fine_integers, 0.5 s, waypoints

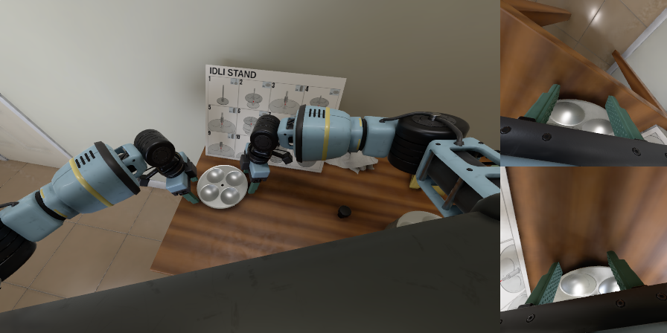R 497 -80 19, 1 21 -98, -100 0 -1, 70. L 498 99 20, 0 -21 -98, 100 0 0, 70. Base. Camera 155 -14 563, 58 -12 -80, -20 -98 0
49747,-8013,1948,-21078,21063,2091,6980,49784,9890,2033,21118,21069,-2238,7045,0,0,0

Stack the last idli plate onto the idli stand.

49701,-7375,1950,-21073,21067,2091,6980,49772,9286,1933,21118,21070,-2243,7046,2,0,0
